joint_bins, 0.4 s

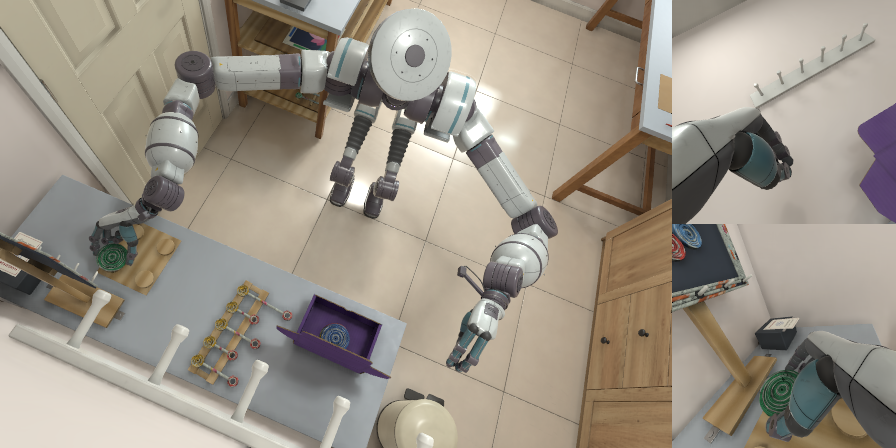R joints 133 69 -91 87 38 -68 133, 939 -649 61, 73 3 -69, 4 -100 0, 54, tips 21 7 153, 21 107 155, 9 55 80. L joints 104 54 -36 100 37 -31 34, 963 318 291, 84 -22 -49, -47 13 -87, 0, tips 20 -50 153, 30 -65 155, 6 -64 154. Torso joints 194. Base. Camera 1173 -42 1285, -41 -1 -91, -29 95 12

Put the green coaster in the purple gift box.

135 124 133 161 129 94 140 83 128 128 128 128 128 128 128 129 127 127 128 128 128 127 129 128 0 128 128 128 128 128 128 128 128 128 130 128 128 128
